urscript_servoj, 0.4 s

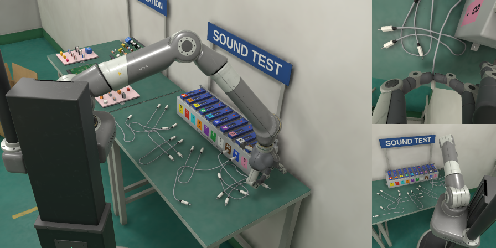R joints 63 66 -27 78 27 50 -77, 178 -643 865, 3 -4 -100, 76 -65 5, 1, tips 0 -15 158, 30 111 168, 0 9 160, -30 115 166. Torso joints 889. Base. Camera -973 -443 1912, 82 7 -57, 9 -100 1
servoj([1.0986, 1.1534, -0.4774, 1.3635, 0.4682, 0.8768, -1.3511])
rq_move(254)
set_thumb([0.000, -0.015, 0.158])
set_index([0.030, 0.111, 0.168])
set_middle([0.000, 0.009, 0.160])
set_ring([-0.030, 0.115, 0.166])
set_torso([0.889])
set_base([0.000, 0.000, 0.0000])

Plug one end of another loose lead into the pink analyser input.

servoj([1.1764, 0.9494, -0.4078, 1.4896, 0.3435, 0.9140, -1.7367])
rq_move(255)
set_thumb([0.000, -0.012, 0.157])
set_index([0.030, 0.108, 0.169])
set_middle([0.000, 0.006, 0.158])
set_ring([-0.030, 0.116, 0.165])
set_torso([0.888])
set_base([0.000, 0.000, 0.0003])
